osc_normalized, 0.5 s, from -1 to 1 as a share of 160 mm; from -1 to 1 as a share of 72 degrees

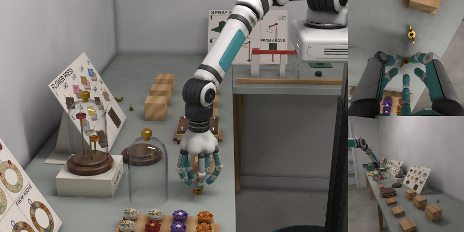R 473 545 47, 0 1 -100, -73 68 0, 42, tips 0 -29 147, 28 -9 146, 17 23 147, -17 23 146, -27 -9 146. Base. Camera 409 1856 730, 9 -93 -35, -100 -9 -1

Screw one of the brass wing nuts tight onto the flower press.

[0.010, 0.008, -0.174, 0.000, 0.000, 0.000, 0.47, 0.000, 0.000, 0.000, 0.000, 0.000, 0.000, 0.000, 0.000, 0.000, 0.000, 0.000, 0.000, 0.000, 0.000, 0.000, 0.000, 0.000, 0.000]
